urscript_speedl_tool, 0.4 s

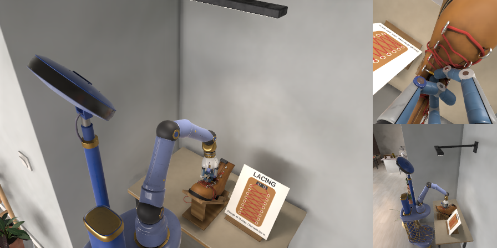R 156 1164 1141, 9 97 -23, -78 21 59, 12, tips 0 27 99, 8 2 135, -7 2 135. Base. Camera 2174, 1 57 82, 100 -2 0

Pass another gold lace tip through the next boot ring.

speedl(in_tool([-0.001, -0.015, 0.001, 0.00, 0.00, 0.00]), a=5)
rq_move(255)
set_thumb([0.000, 0.000, 0.000])
set_index([0.000, 0.000, 0.000])
set_middle([0.000, 0.000, 0.000])
set_base([0.000, 0.000, 0.000])
